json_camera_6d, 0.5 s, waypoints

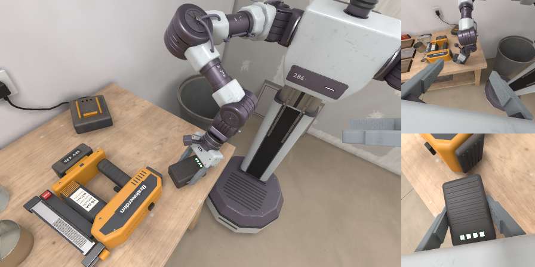R -49 131 700, -56 72 40, -52 -69 51, 71. L 298 -7 409, -76 -3 65, 64 -23 73, 104. Camera 1526, 13 -65 -75
{"right": {"position": [-0.049, 0.131, 0.700], "rotation": [-0.644, -0.081, -0.761, -0.518, -0.686, 0.511], "gripper": 0.071}, "left": {"position": [0.298, -0.007, 0.409], "rotation": [-0.123, -0.974, -0.193, 0.644, -0.226, 0.731], "gripper": 0.104}}

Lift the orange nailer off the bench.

{"right": {"position": [-0.048, 0.131, 0.700], "rotation": [-0.642, -0.083, -0.762, -0.518, -0.686, 0.511], "gripper": 0.104}, "left": {"position": [0.299, -0.007, 0.409], "rotation": [-0.122, -0.974, -0.192, 0.643, -0.225, 0.732], "gripper": 0.104}}
